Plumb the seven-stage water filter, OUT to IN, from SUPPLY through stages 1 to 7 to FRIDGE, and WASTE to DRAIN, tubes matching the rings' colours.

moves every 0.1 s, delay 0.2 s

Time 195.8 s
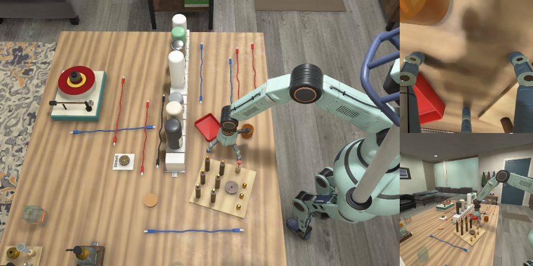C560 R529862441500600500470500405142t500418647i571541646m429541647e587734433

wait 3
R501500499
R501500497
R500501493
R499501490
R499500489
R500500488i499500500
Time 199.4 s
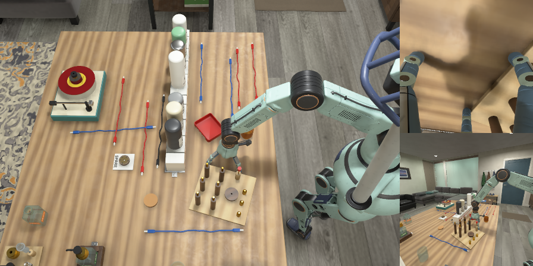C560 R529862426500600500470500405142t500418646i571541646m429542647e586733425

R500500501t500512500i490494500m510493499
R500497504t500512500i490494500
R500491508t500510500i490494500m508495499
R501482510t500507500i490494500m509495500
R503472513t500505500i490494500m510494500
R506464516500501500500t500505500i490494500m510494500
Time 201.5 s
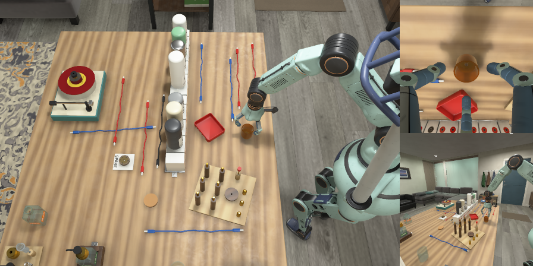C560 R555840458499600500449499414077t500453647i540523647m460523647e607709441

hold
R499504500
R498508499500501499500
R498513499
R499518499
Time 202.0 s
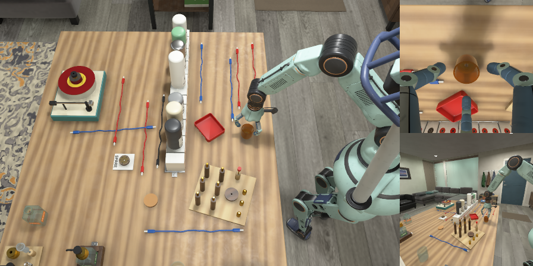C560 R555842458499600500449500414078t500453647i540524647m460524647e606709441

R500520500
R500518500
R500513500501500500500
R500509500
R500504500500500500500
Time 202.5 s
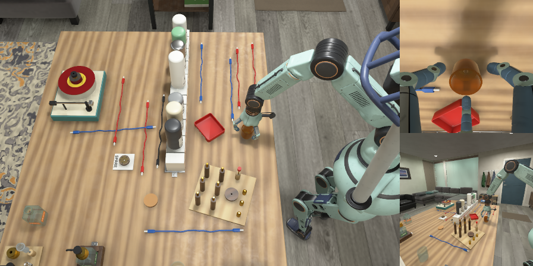C560 R554851458500600500448500415078t500453647i540524647m460524647e602715443

R500501500
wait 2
Rt500505500i496497500m504497500
hold
Rt500505500i496497500m504497500
Rt500505500i495498500m505498500
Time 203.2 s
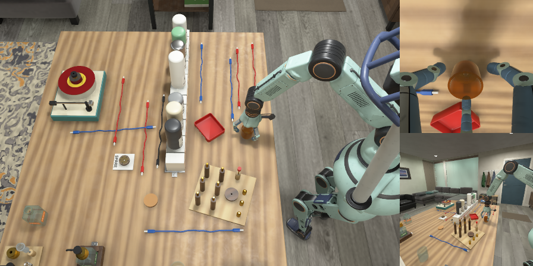C560 R554852457500600500448501415077t500454647i540523647m460523647e601717443

Rt500505500i495498500m505498500
Rt500505500i495498500m505498500
Rt500505500i495497500m505497500
Rt500505500i496497500m504497500
Rt500505500i495497500m505497500
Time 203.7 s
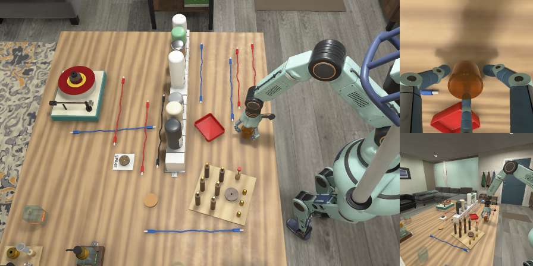C560 R554852457500600500448501415061t500462647i533520647m467520647e601717443

Rt500502500i495497500m499500500
Rt500500499i495497500
Rt500503499i498498499m504497499
Rt500507498i494496497m510494497
Rt500512497i490494496m514492496
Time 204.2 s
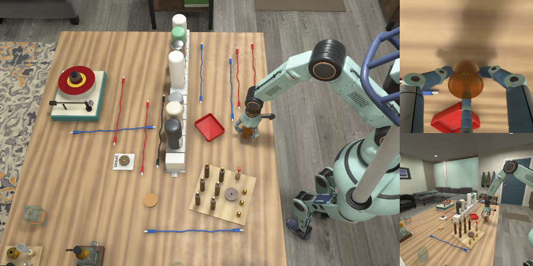C560 R554852457500600500448501415053t500465647i528516647m468519647e601717443

Rt500512496i488493495m514492495
Rt500512497
Rt500511497m513491496
hold
hold
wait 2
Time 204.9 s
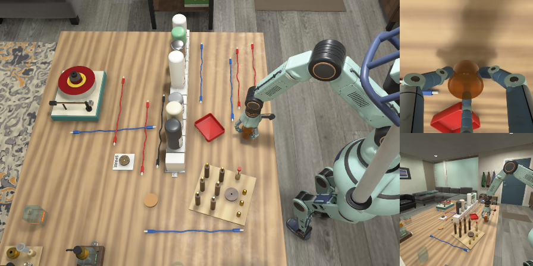C560 R554852457500600500448501415050t500467646i527516646m470518647e601717443

hold
R500496499
R500491498
R502487491i489492496m512490495
R503484481
R505486467499499500500
R506489457
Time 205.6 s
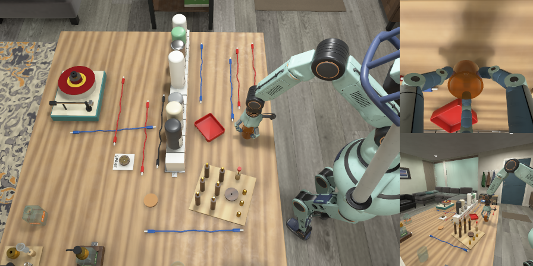C560 R555848455500600500448501415050t500467646i527516646m470518647e602714442

R507491450
R507493446500500500500
R507494445
R507494445
R507493445
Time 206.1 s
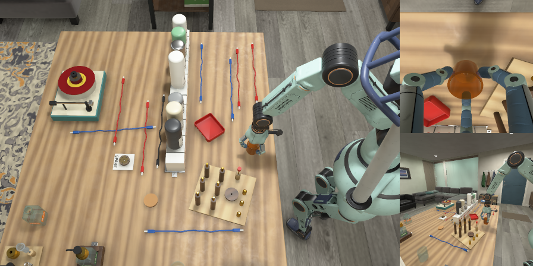C560 R558843430500600501449501414050t500467647i527515646m470517646e605707429

R507494445499500500500
R507494446
R507494445
R507494446
R507494447
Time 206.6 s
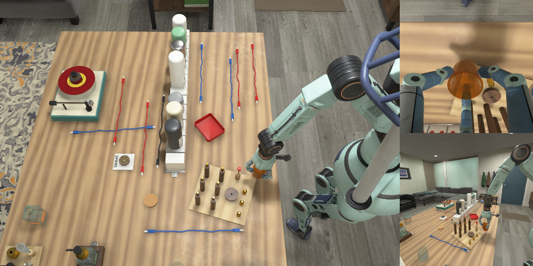C560 R562840400500600501449501414050t500467647i527515646m470517646e606703414

R507495448
R506498453
R505504461
R503511473
R502516485m511490496
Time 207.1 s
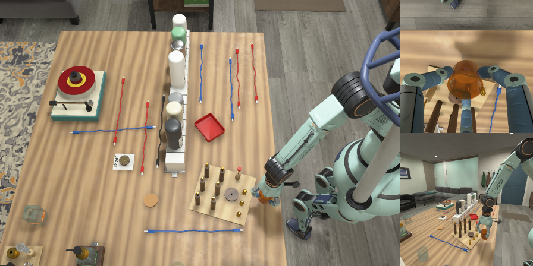C560 R566838373500600501449501414050t500467647i527515646m470517646e608702399

R501518495499500500500
R500517499
R499516500
R500513500
R500511500
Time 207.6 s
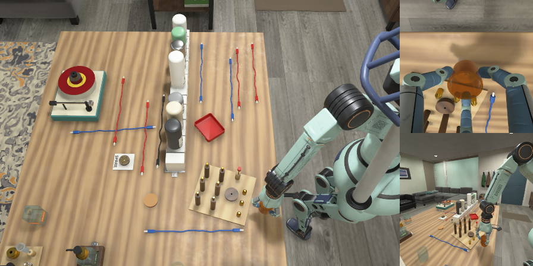C560 R566846367500600500448500414050t500467647i527515646m470517646e604708392

R500508500
R500504500
hold
hold
Ri490492497m512490496
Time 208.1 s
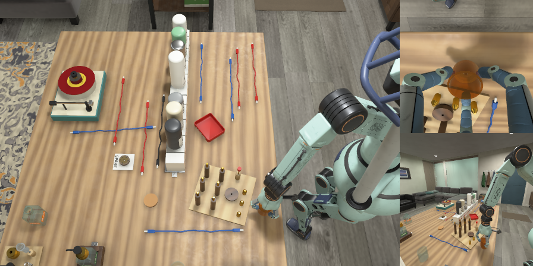C560 R566851367500600500449500414050t500467647i527515646m470517646e601711391

hold
hold
R500501500
R500502500
R500502500
R500502501
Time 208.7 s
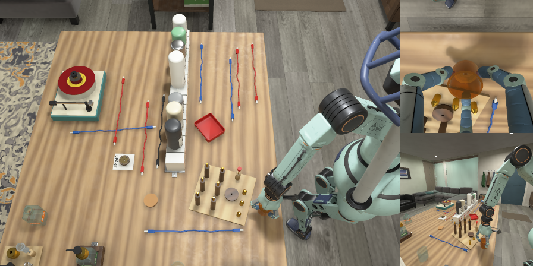C560 R566851367500600500449500414050t500466647i527515647m470517647e601712391

R500502501
R500502500
R500500500
hold
hold
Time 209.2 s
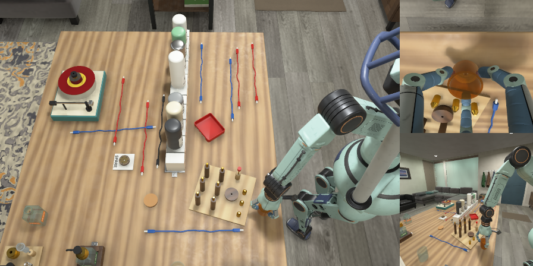C560 R566852367500600500449500414050t500467647i527515647m470517647e600712391

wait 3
Rt500509498i493493497m508492497
Rt500503499i497498499m503497499
Rt500499500i501501500m499501500
Rt500497500i503502500m497502500
Rt500495500i505502500m496502500
Rt500486500i514508500m488507500
Rt500489500i512507500m491505500
Rt500493500i508505500m494504500
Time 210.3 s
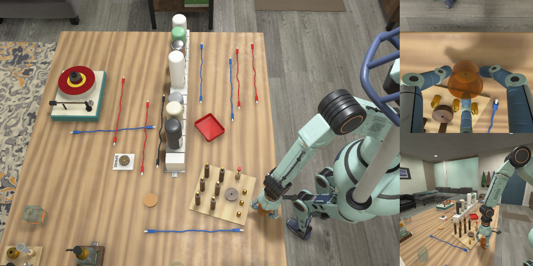C560 R566852367500600500449500414056t500463647i530517647m467519647e600712391

hold
hold
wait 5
R500497500
R500493500
R500489500
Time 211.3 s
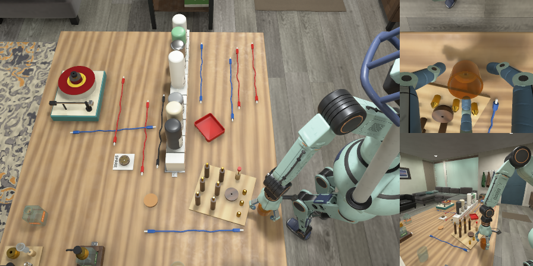C560 R566852367500600500449500414078t500453647i540523647m459524647e600712391

R500485500
R500482500
R500481500
R500484500
R500488499
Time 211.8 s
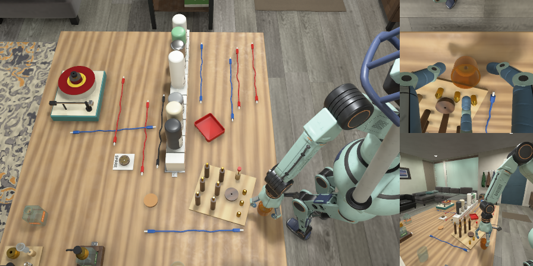C560 R566844367500600500449500414078t500453647i540523647m459524647e604708393

R500493499
hold
hold
hold
R499496501t500512500i489494500m510494500
R498490503
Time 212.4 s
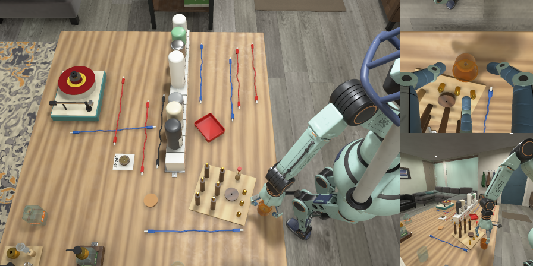C560 R566840367500600500449500414078t500453647i540523647m459524647e607704394

R496480505t500511500m510494500
R494471507t500511497i487493496m513492496
R492461509t500502500i498499500m503498500
R490454511
R490451512t500497501
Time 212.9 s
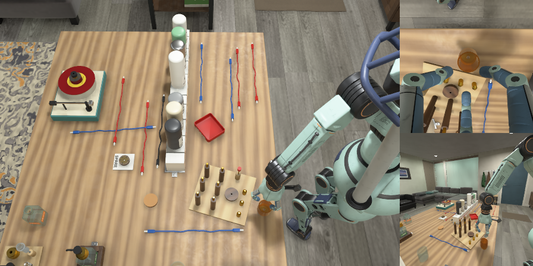C560 R564830369500600500449500414047t500468646i526515645m473515645e611700397

R490454512
R492460510m499501500
R493467508
R495478505
R497487503
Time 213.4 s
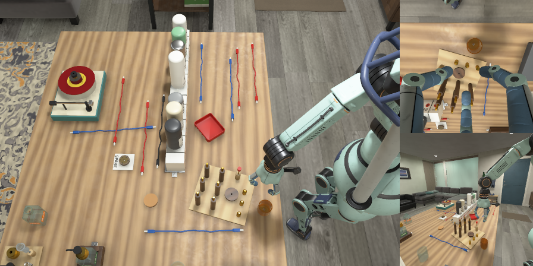C560 R559806375500600500449500414051t500466647i529517647m471517647e622691404

hold
R499499500
hold
hold
hold
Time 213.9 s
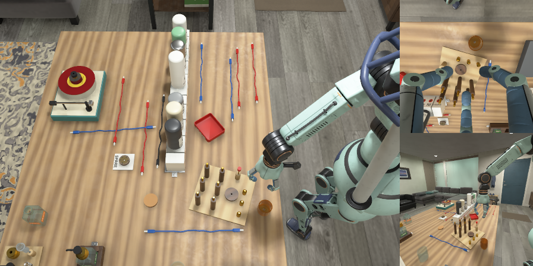C560 R558801376500600500449500414052t500466647i529517647m470517647e625689406

R499500500499502500500
R495502501496507501500
R489504503492513502500
R482504506488520504500
R475503511485527506500
R466502520483535507500
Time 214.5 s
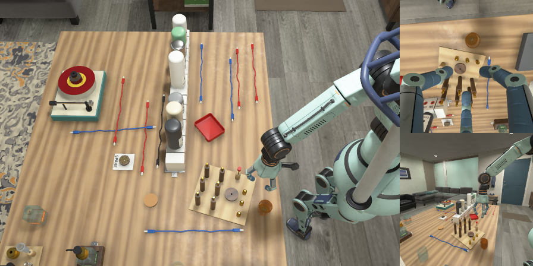C560 R556802377498600494440494420052t500466647i529517647m470517647e624690407

R457500533481542509500
R452497550481548511500
R450494570481554513500
R454493593483560514500
R465494615485564513500
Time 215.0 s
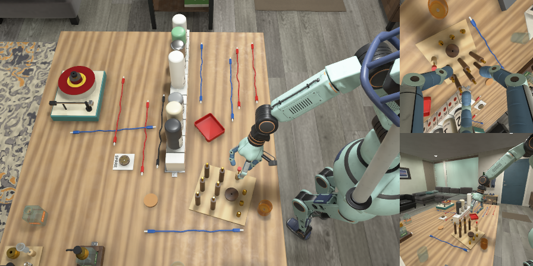C560 R535802390471592473407466483052t500466647i529517647m470517647e622691417

R483495631488566513500
R506497641491567512500
R531500643493567511500
R553503634495564508500
R569506615496558505500
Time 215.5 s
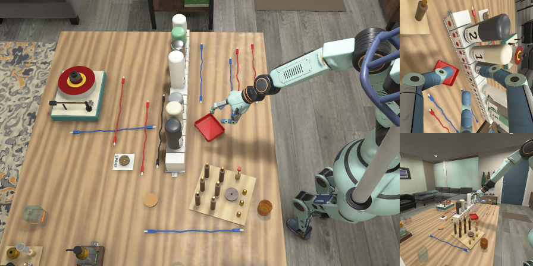C560 R520799454436576510462458582052t500466647i529517647m470517647e623692432

R579508596497554504500
R577507573499547503500
R569506552499539501500
R557505535499530500500
R540504521500521499500
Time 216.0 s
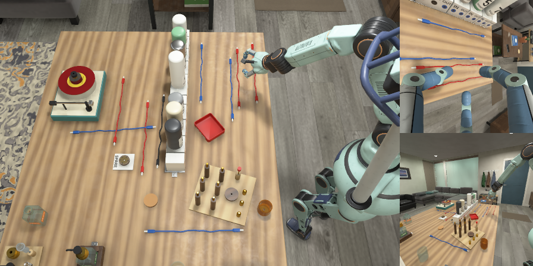C560 R557801514467573559558466574052t500466647i529517647m470517647e629693443

R521502510500511499500
R508501503
R501500500500501499500
hold
hold
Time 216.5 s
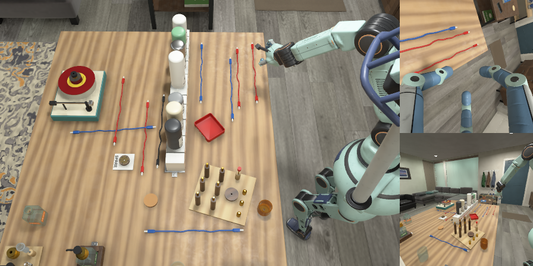C560 R576803525488574566579467552052t500466647i529517647m470517647e631693446

R498503504
R496508509
R491514518
R487520526
R483526534
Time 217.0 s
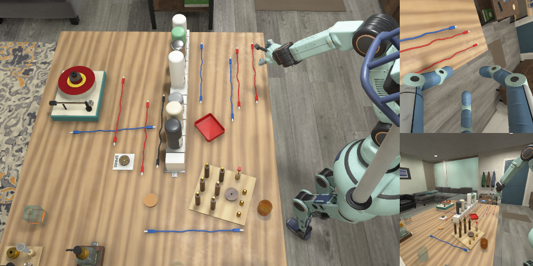C560 R575805527488575566579466552052t500466647i529517647m470517647e629695447

R481530539
R480531540
R480531540501500501500
R479531541
R479530540
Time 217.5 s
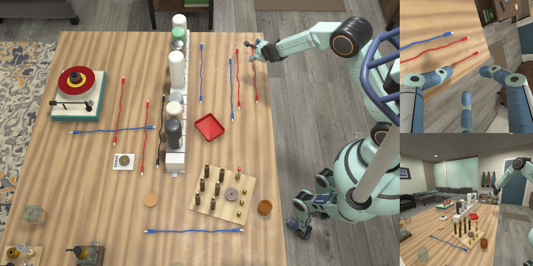C560 R566819545489575565579466552052t500466647i529517647m470517647e619711461

R480531540
R481531538
R484531532
R488531526
R492528519
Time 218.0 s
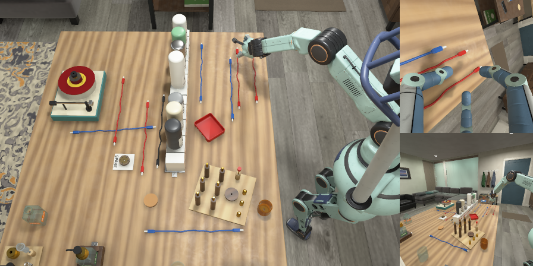C560 R555836566489575566579467551052t500466647i529517647m470517647e611736475

R496523511
R498516506
R499509503
hold
hold
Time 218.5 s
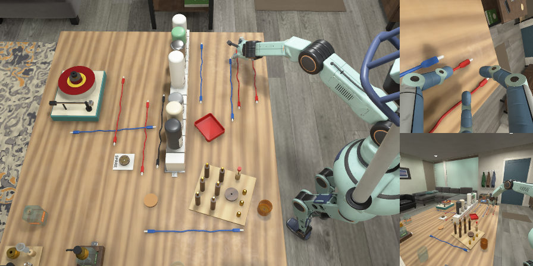C560 R552850575488574566579467552052t500466647i529517647m470517647e608755480

hold
R498504502t500505500i495497500m505497500
R496508504
R494513505t500505500
R493514507t500505500i495497500m505497500
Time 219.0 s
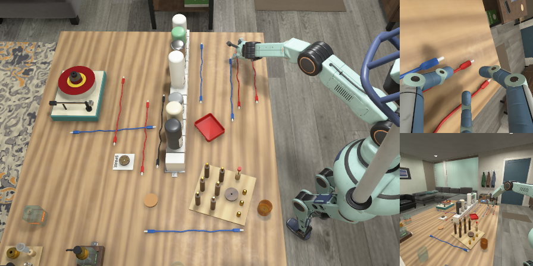C560 R551852576488574566579467552048t500468647i527516647m472516647e608757480

R494516507t500505500i495497500m505497500
R495514505t500505500i495497500
R497511503t500505500i495497500m505497500
R498507502t500505500i495497500m505497500
R499505501t500505500i495497500m505497500
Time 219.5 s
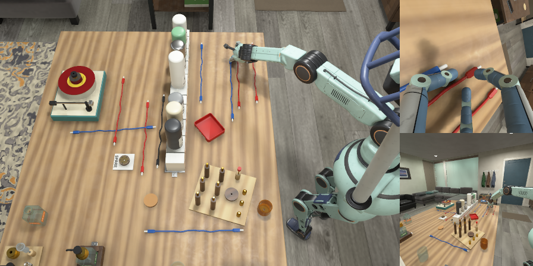C560 R548859578488574566579467552032t500476646i520511647m479512647e607769481

R499504500t500505500i495497500m505497500
R500504500500500499500t500504501i495497500m505497500
Rt500504501i495497500m505497500
R501503501t500504501i495497500m505497500
Rt500504500i495497499m505497499
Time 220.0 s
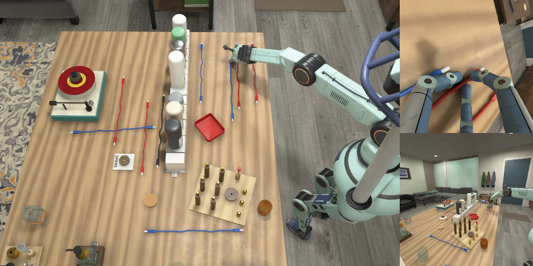C560 R547861579488574566579466552015t500485646i513508647m486508647e607773481

R501503500t500504500i494497499m505497499
Rt500504501i495497500m505497500
Rt500504501i496498500
R501501500t500505500i495497500m506496499
R501498500t500507499i494497499m507495498
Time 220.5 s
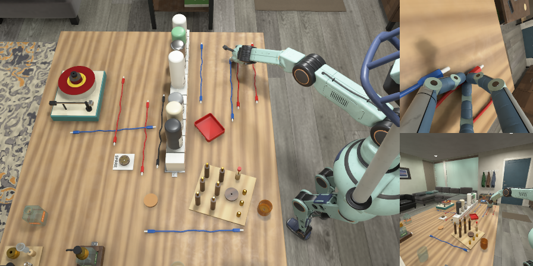C560 R547861579488574566579466552003t500490647i506504647m490506648e607774481

R501493500t500508499i494496499m503497498
R501485500t500504498i497498498m505496497
R500477500t500519488i479487484m524484483
R500473500t500532476i464479464m539475464
R500471500t500540466i457474446m546472446
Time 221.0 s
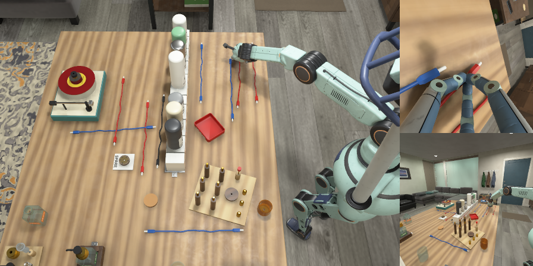C560 R548857579489574566579466552000t500492649i504503648m491507649e607770481

R500475500
R500482500
R500491500
R500497500i458475447
hold
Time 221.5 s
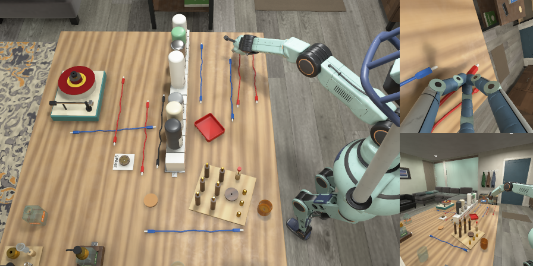C560 R548845579489574566579466552000t500493648i502503647m493506648e608759481

hold
hold
Rt500512490i483488484m520487484
Ri500498496m511492491
hold
